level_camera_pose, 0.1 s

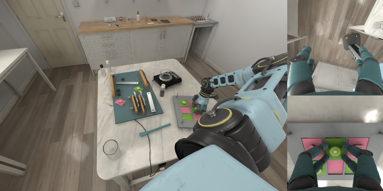R 362 615 480, 0 100 0, -4 0 -100, 32, tips 19 -24 131, 19 24 131, -19 24 131, -19 -24 131. L -480 178 -109, 0 100 0, 85 0 53, 112, tips 19 66 131, 19 -66 131, -19 -66 131, -19 66 131. Base. Head -43 46. Camera 654, 0 71 70, 100 0 0
R591654370500600500496500400032t500500500i500500500m500500500r500500500 L380545223500600500585500553112t500500500i500500500m500500500r500500500 B500500500 E500500

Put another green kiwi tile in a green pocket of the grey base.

R591654370500600500496500400017t500506498i500489497m500490497r500510496
